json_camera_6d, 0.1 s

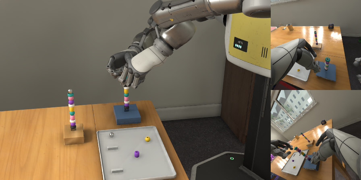R -43 -53 1316, 13 70 -70, -99 5 -13, 14, tips 16 30 122, 18 73 124, 7 47 81, -11 44 71. L -14 -19 1175, -27 67 69, 74 -32 59, 7, tips 17 -34 122, 18 -67 124, 7 -48 75, -11 -44 67. Base. Camera 617, 0 -91 -42
{"right": {"position": [-0.043, -0.053, 1.316], "rotation": [0.053, -0.714, -0.698, -0.990, 0.053, -0.130], "gripper": 0.014, "thumb": [0.016, 0.030, 0.122], "index": [0.018, 0.073, 0.124], "middle": [0.007, 0.047, 0.081], "ring": [-0.011, 0.044, 0.071]}, "left": {"position": [-0.014, -0.019, 1.175], "rotation": [-0.619, -0.671, 0.408, 0.739, -0.321, 0.593], "gripper": 0.007, "thumb": [0.017, -0.034, 0.122], "index": [0.018, -0.067, 0.124], "middle": [0.007, -0.048, 0.075], "ring": [-0.011, -0.044, 0.067]}, "base": [0.000, 0.000, 0.000]}

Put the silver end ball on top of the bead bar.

{"right": {"position": [-0.036, -0.017, 1.283], "rotation": [0.045, -0.748, -0.662, -0.991, 0.049, -0.122], "gripper": 0.014, "thumb": [0.016, 0.030, 0.122], "index": [0.018, 0.073, 0.124], "middle": [0.007, 0.047, 0.080], "ring": [-0.011, 0.043, 0.071]}, "left": {"position": [-0.023, 0.026, 1.155], "rotation": [-0.629, -0.681, 0.375, 0.716, -0.321, 0.620], "gripper": 0.009, "thumb": [0.016, -0.033, 0.122], "index": [0.018, -0.069, 0.124], "middle": [0.007, -0.048, 0.076], "ring": [-0.011, -0.043, 0.070]}, "base": [0.000, 0.000, 0.000]}
